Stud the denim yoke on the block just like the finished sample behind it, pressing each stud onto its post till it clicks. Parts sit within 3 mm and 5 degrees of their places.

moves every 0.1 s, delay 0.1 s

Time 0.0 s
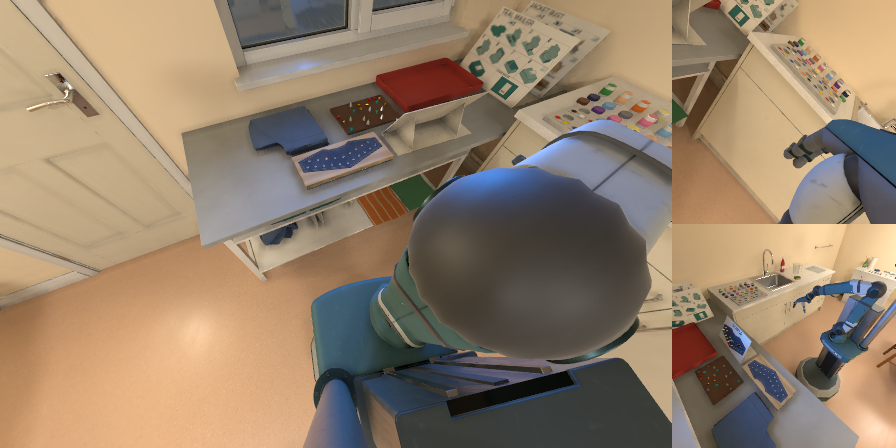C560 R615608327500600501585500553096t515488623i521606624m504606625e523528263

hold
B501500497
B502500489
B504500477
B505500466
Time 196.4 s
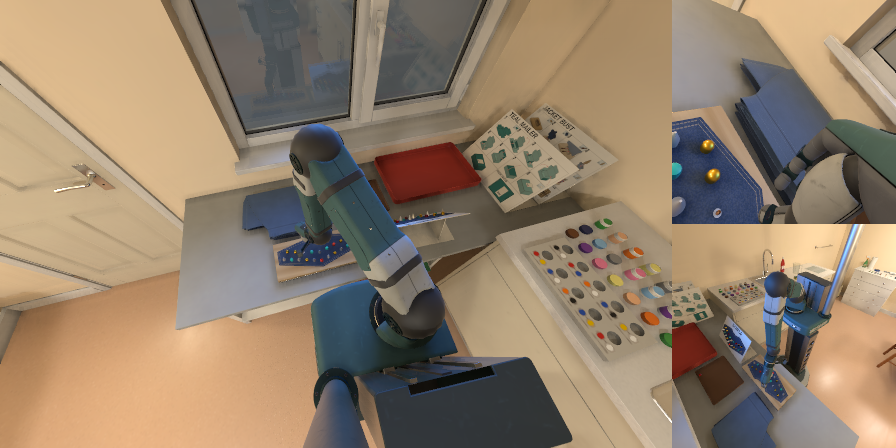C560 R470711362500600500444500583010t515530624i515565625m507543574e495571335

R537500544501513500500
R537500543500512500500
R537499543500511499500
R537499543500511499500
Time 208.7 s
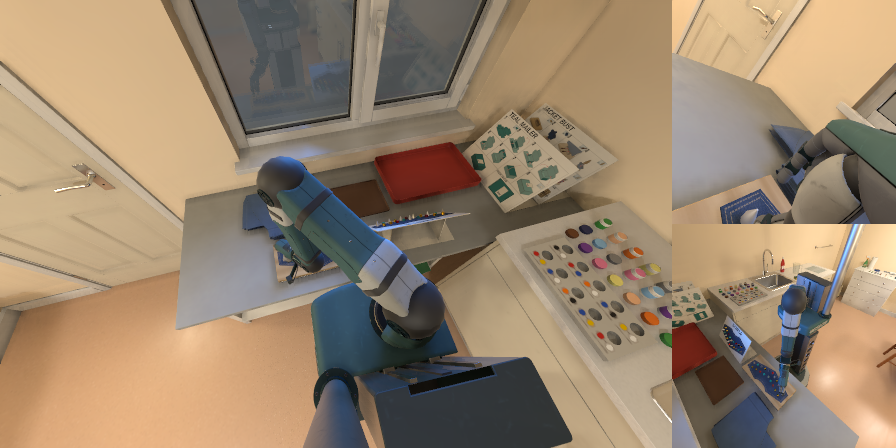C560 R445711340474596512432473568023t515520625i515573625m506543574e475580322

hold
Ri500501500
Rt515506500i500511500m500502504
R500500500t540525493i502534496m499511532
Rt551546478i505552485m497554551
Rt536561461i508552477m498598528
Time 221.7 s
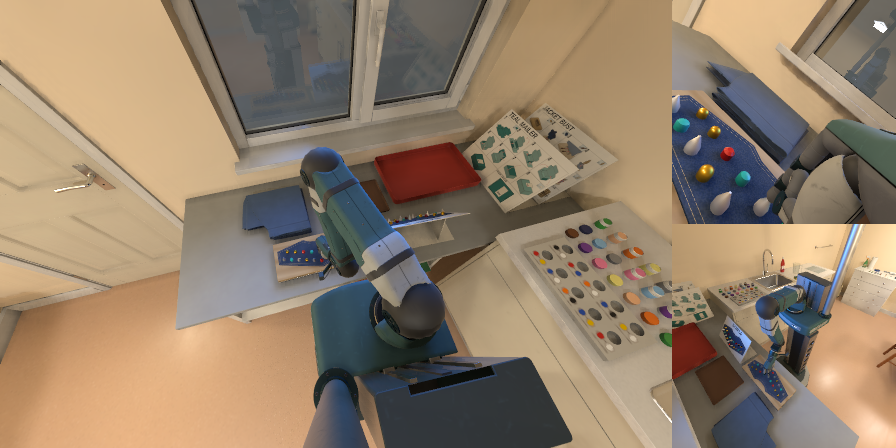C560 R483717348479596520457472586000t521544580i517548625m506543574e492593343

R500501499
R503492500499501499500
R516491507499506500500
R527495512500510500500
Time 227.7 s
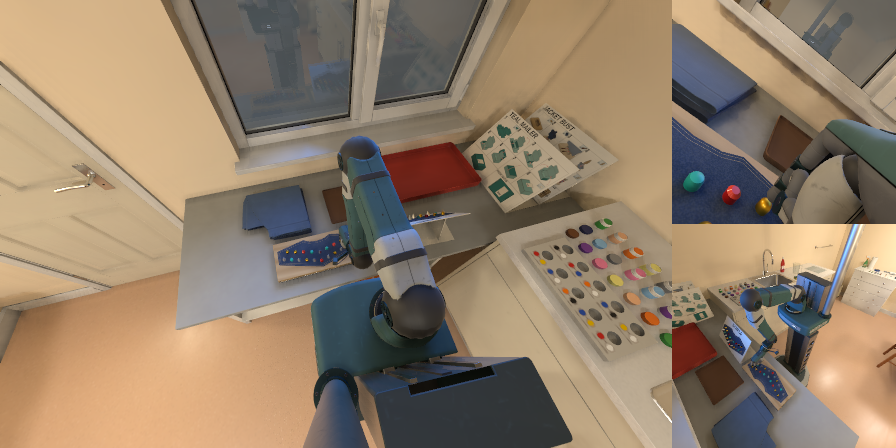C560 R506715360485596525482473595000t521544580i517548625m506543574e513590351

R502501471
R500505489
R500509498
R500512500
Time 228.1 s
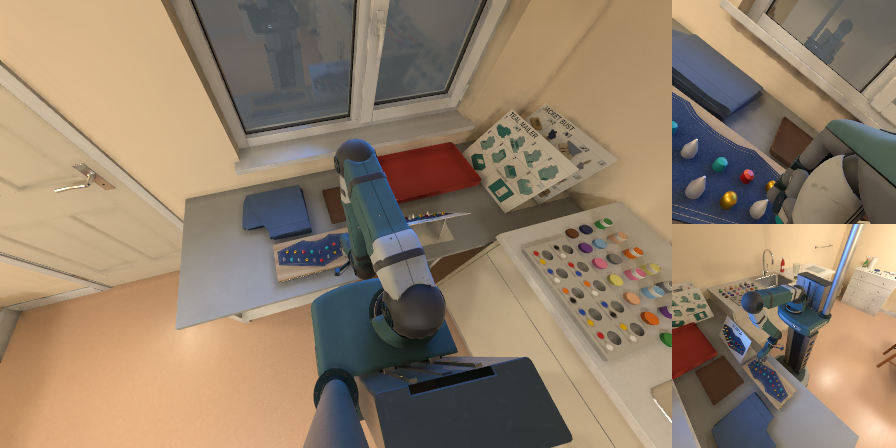C560 R506715351484596524480473594000t521544580i517548625m506543574e511596352

R500512500
R500511500
R500501500
R502492501
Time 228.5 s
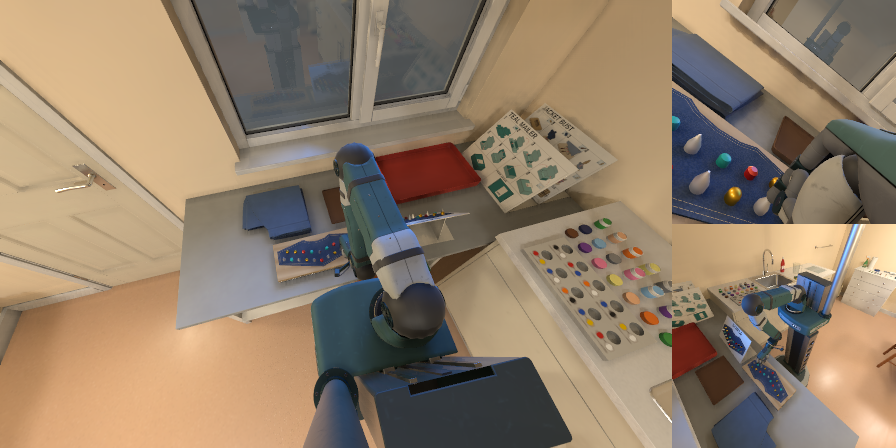C560 R506717351484595525480472594000t521544580i517548625m506543574e510597353

R513491507500505500500
R524495511500509500500
R520505509500507500500
R508513504
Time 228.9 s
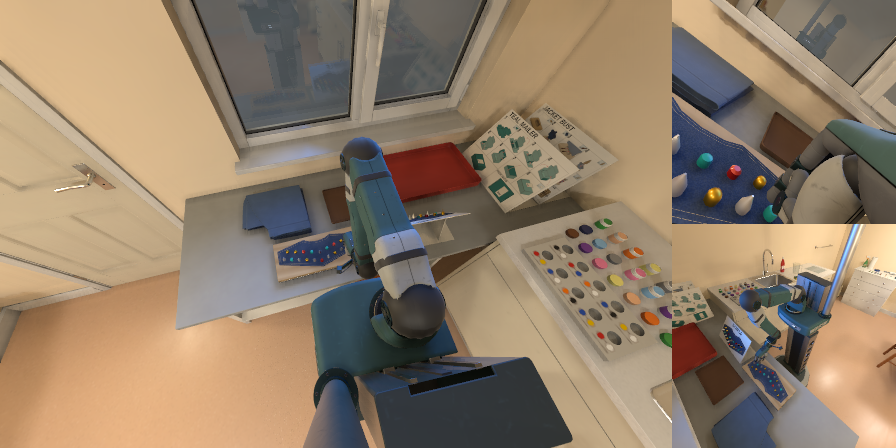C560 R512715354486596526488473595000t521544580i517548625m506543574e517594354

R501516501
R500515500
R501513499
R501513500
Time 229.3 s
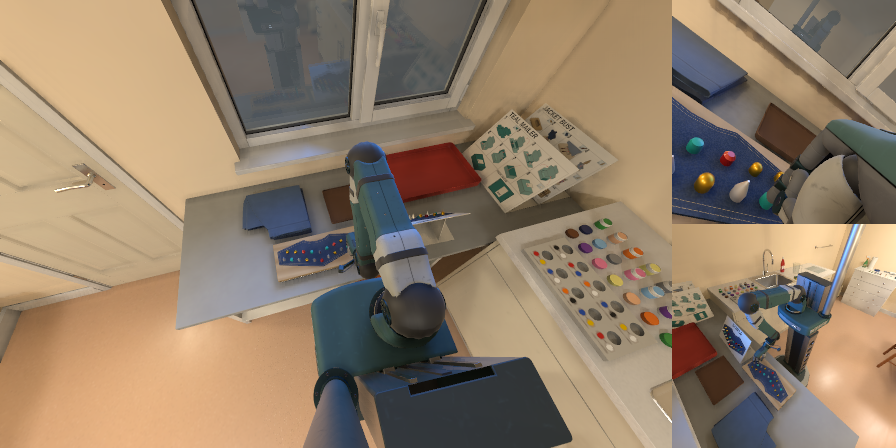C560 R513719355486595527489472595000t521544580i517548625m506543574e518600355

R501503501
R501493504
R501491523499502500500
R501494539499503500500
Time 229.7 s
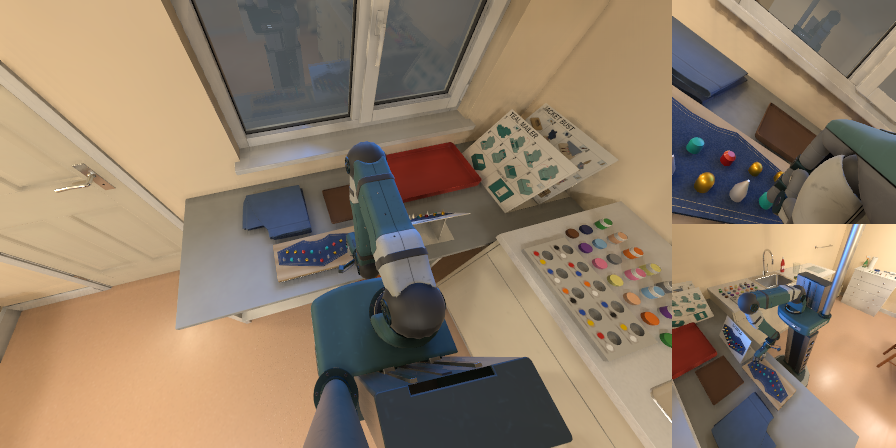C560 R513717355487596526489473596000t521544580i517548625m506543574e519594354

R500500531
R500503513
R500508502
R501512500
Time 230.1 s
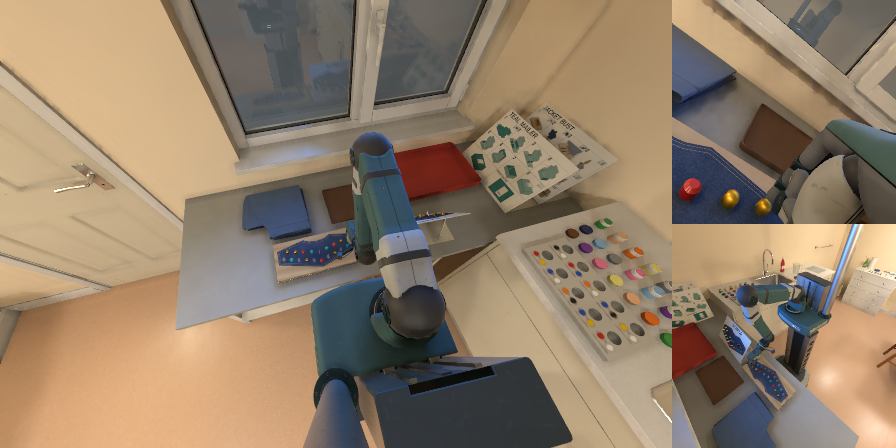C560 R513718366487596525491473596000t521544580i517548625m506543574e520592354

R501512499
hold
R500497499
R502484497
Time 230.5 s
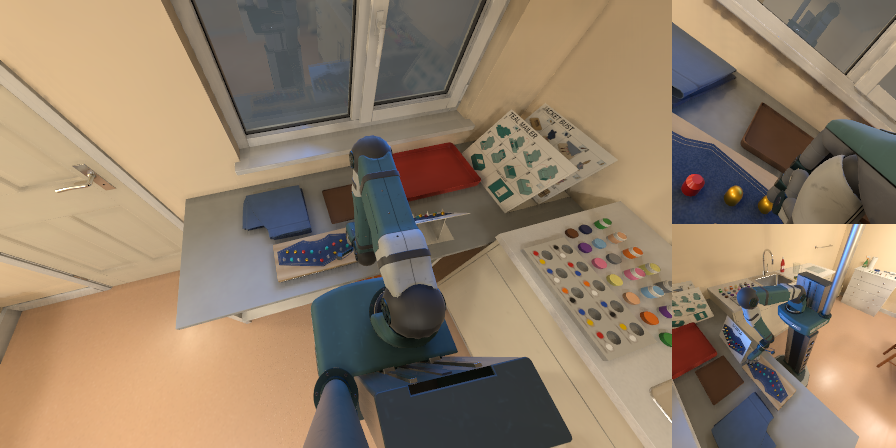C560 R513719367487596526491472596000t521544580i517549625m506543574e520593354

R513484486500503500500
R523491476500506500500
R518500482
R507505493
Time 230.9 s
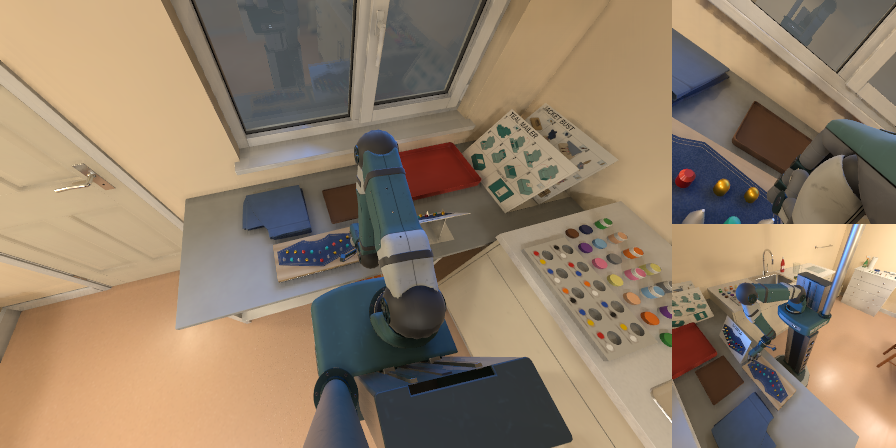C560 R519714360489596526496473596000t521544580i517548625m506543574e525591355

R501510499
R500513500
R501512500500500500500
R501512500
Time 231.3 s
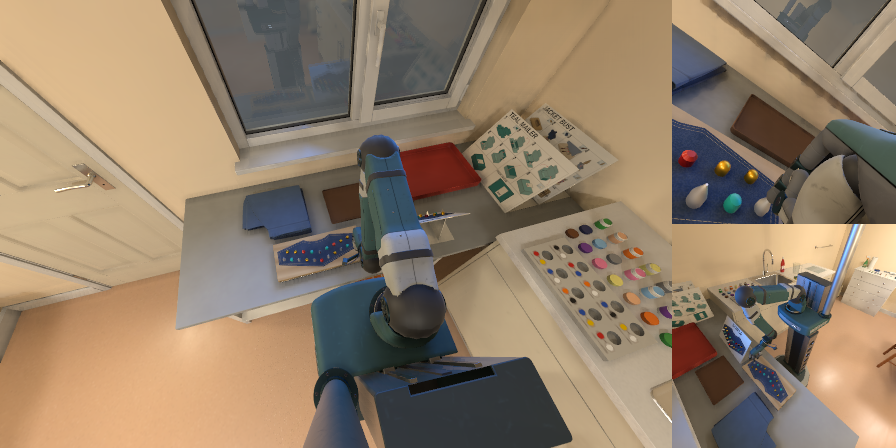C560 R519717360489596527497472596000t521544580i517547624m506543574e525595356

R501502500
R501492500
R500490501i500501500
hold
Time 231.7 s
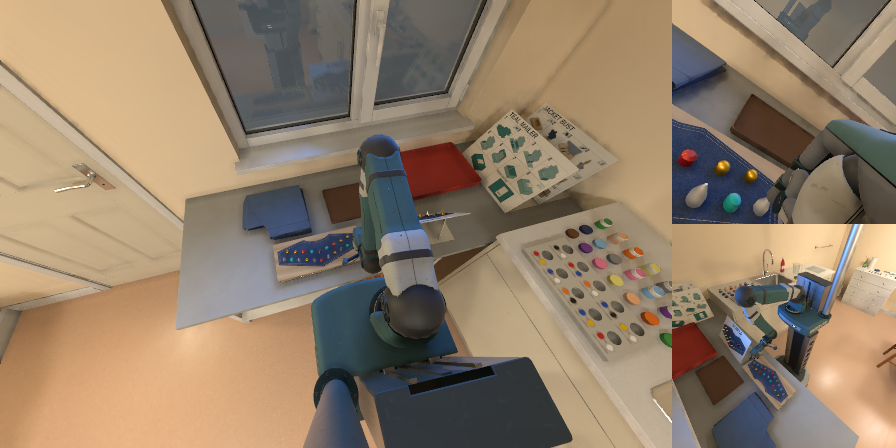C560 R520715359489596527496473596000t521544580i517548625m506543574e525591354

Ri500501500
hold
Ri500502501
Ri500502501
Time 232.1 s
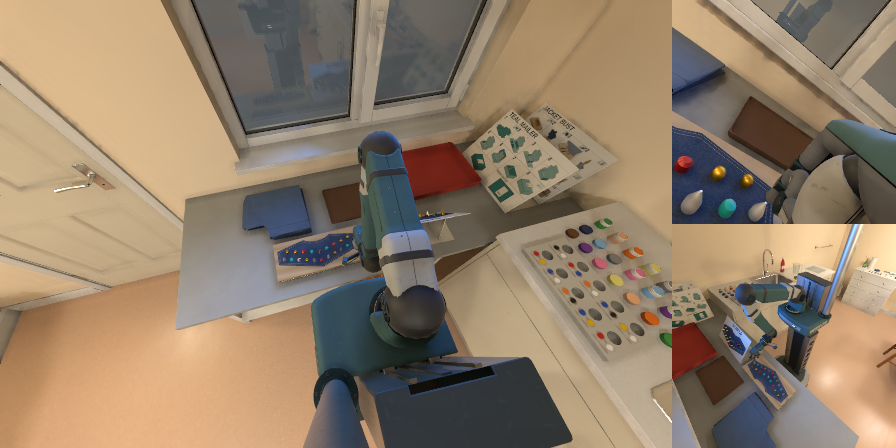C560 R520714359489596526496473596000t521544580i518546624m506543574e525591354

R500498500500499499500
R500495501501498498500
R498490502501495495500
R494485503501492492500
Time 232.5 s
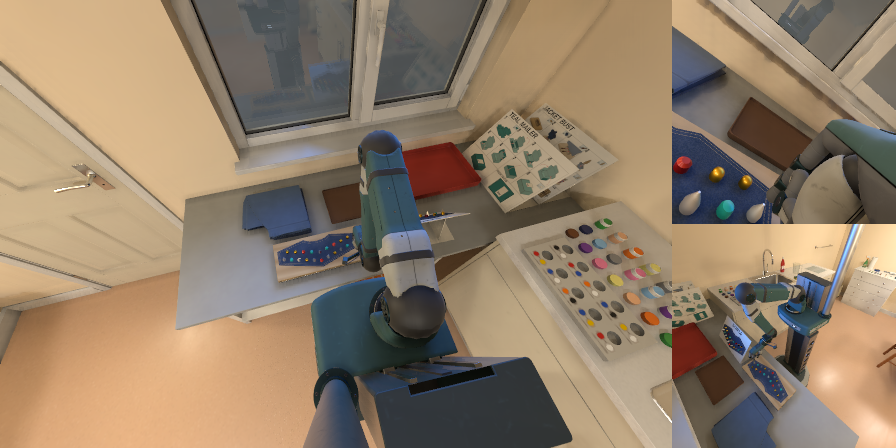C560 R520712359491596527494472596000t521544580i518548625m506543574e525588353

R491482505501489490500
R488482507502487489500
R486484509502487489500
R484485510502486489500
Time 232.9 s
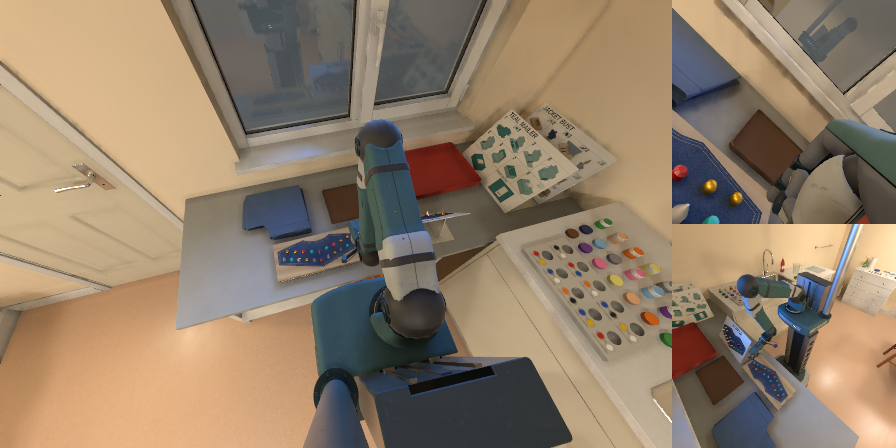C560 R516705362501596528474473593000t521544580i518548625m506543574e521577349

R484487510503487489500
R485488510503488490500
R487490509502490492500
R490493506501493495500
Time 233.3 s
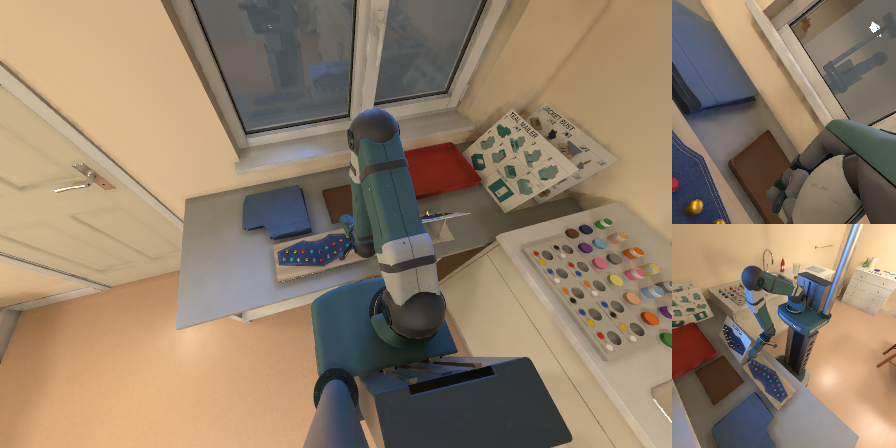C560 R510700366510594533453475585000t521544580i518548625m506543574e517569344

R494497503501496497500
hold
hold
hold
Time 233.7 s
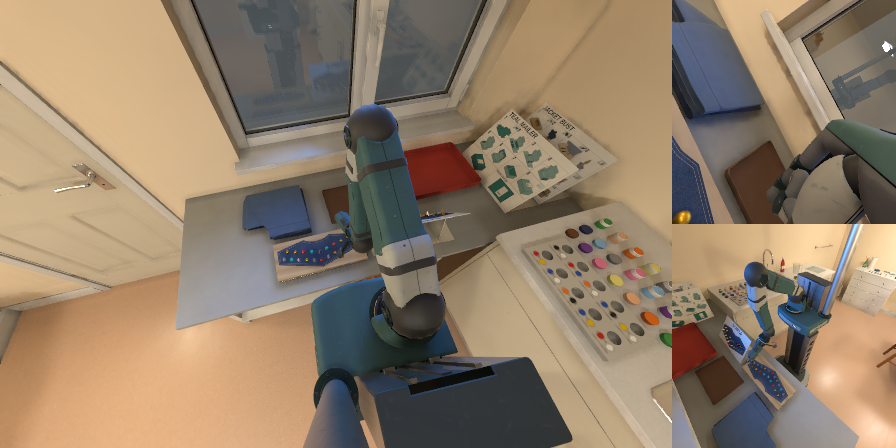C560 R508699368511593534448476582000t521544580i518548625m506543574e516568343

Rt500500502i499503501m500500501
Rt499498517i499515503m500501510
Rt497481538i500536504m498513534
Rt495458540i502547500m498544547
Rt496448524i504543496m498557537
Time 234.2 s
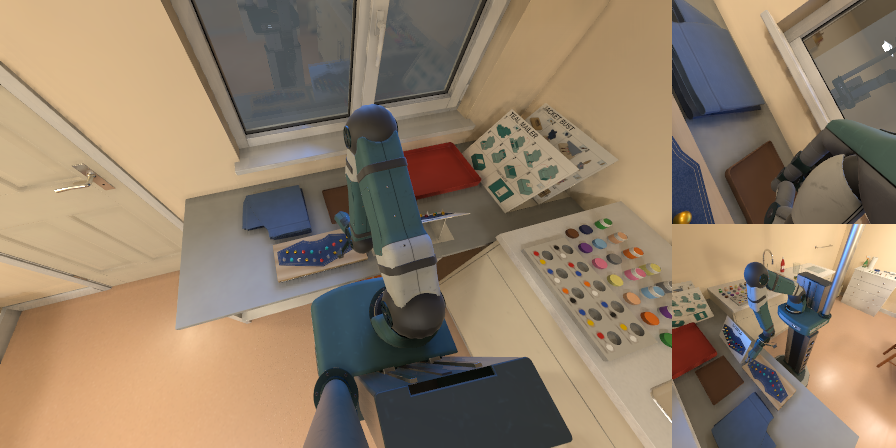C560 R508699368511593534448476582025t518528617i517580629m504556609e516568343

Rt497461506i504526495m500549516
R500499500t499482499m501521502
Rt500494499m500510500
Rt500497500m500504500
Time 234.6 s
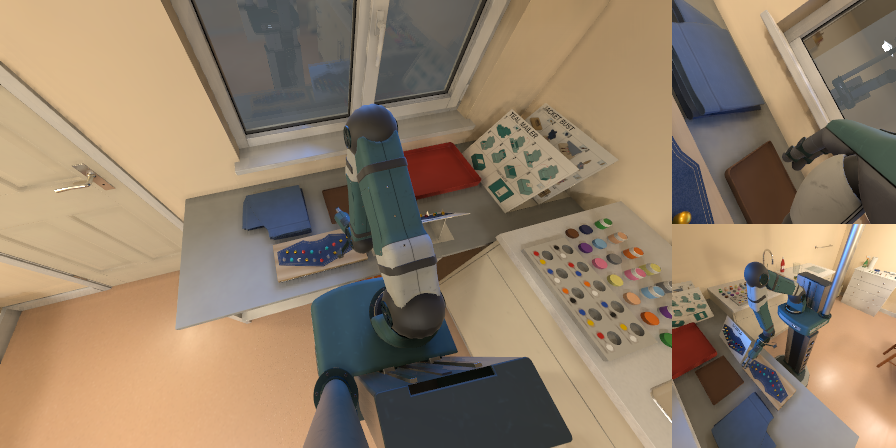C560 R508698368511593534448476582096t515490624i521602625m504603626e516568343

hold
hold
hold
hold
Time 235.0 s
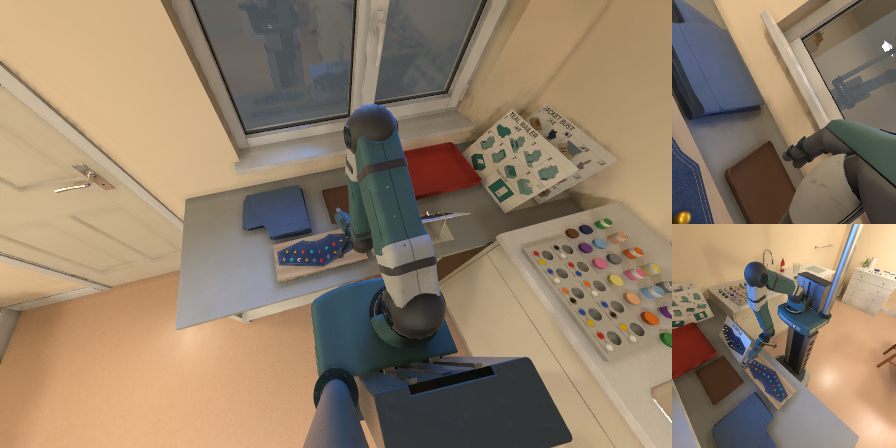C560 R508698368511593534448476582096t515488623i521603625m504606626e516568343

hold
hold
hold
hold
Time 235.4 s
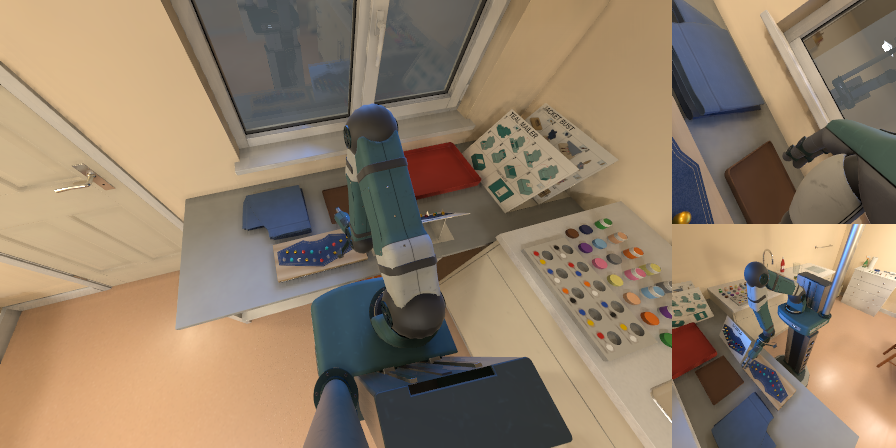C560 R508698368511593534448476582096t515488623i521603625m504606626e516568343

done
